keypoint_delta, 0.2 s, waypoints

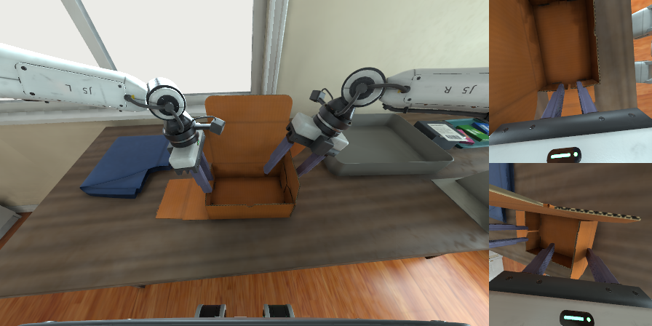R 105 356 297, -42 91 -1, 91 42 2, 80. L -109 394 288, 14 99 -1, 4 -1 -100, 32. Base. Head 0 47. Camera 1277, 0 73 68, 100 0 0

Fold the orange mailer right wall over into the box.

R500501501502502500494499500 L499507501500501508501500499 B500500500 E499499
